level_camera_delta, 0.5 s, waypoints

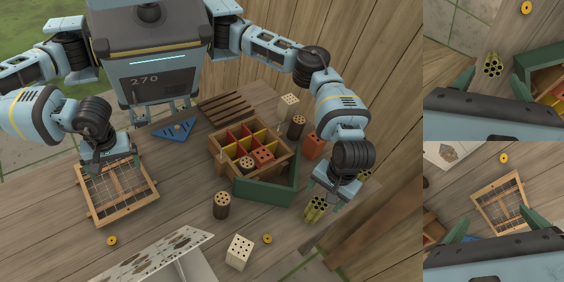R -250 651 425, 0 100 0, -96 0 -29, 110. L 339 714 378, 0 100 0, -72 0 69, 76. Base. Camera 1651, 2 77 63, 100 -2 0

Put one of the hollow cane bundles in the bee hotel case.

R500500500 L502541500500503499500 B500500500
